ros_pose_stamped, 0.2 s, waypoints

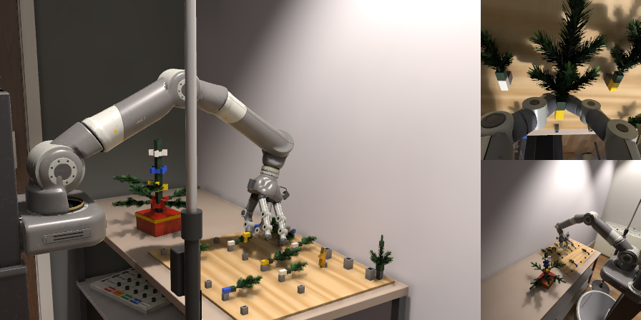R 642 13 859, -38 -11 -92, 10 -99 8, 6, tips 0 -16 175, 30 114 165, 0 13 178, -30 113 167. Base. Camera -204 -1408 1436, 48 85 -21, 87 -49 1
pose: {position: {x: 0.6419, y: 0.0131, z: 0.8593}, orientation: {x: 0.979, y: 0.042, z: -0.195, w: 0.050}}
gripper: {position: 0.0061}
thumb: {thumb_x: 0.0000, thumb_y: -0.0161, thumb_z: 0.1752}
index: {index_x: 0.0303, index_y: 0.1139, index_z: 0.1653}
middle: {middle_x: 0.0000, middle_y: 0.0133, middle_z: 0.1777}
ring: {ring_x: -0.0303, ring_y: 0.1125, ring_z: 0.1666}
base: {forward: 0.0000, left: 0.0000, turn_left: 0.000}

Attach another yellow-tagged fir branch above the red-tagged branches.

pose: {position: {x: 0.6420, y: 0.0132, z: 0.8702}, orientation: {x: 0.978, y: 0.042, z: -0.198, w: 0.050}}
gripper: {position: 0.0000}
thumb: {thumb_x: 0.0000, thumb_y: -0.0077, thumb_z: 0.1719}
index: {index_x: 0.0303, index_y: 0.1059, index_z: 0.1704}
middle: {middle_x: 0.0000, middle_y: -0.0010, middle_z: 0.1714}
ring: {ring_x: -0.0303, ring_y: 0.1045, ring_z: 0.1716}
base: {forward: -0.0001, left: 0.0000, turn_left: 0.000}
